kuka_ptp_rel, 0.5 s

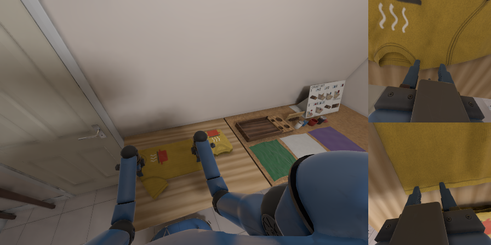R joints 0 9 98 0 -108 -90, 489 -216 42, 0 0 -100, 100 0 0, 46. L joints -7 10 97 0 -108 -83, 489 165 42, 0 0 -100, -100 1 0, 46. Torso joints 787. Base. Camera 108 -20 819, 67 -18 -72, -26 -97 0

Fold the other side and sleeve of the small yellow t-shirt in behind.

R: PTP_REL {A1 0.39, A2 0.05, A3 -1.92, A4 0.00, A5 1.89, A6 -0.39}
L: PTP_REL {A1 -0.18, A2 -0.20, A3 -1.60, A4 0.00, A5 1.82, A6 0.18}
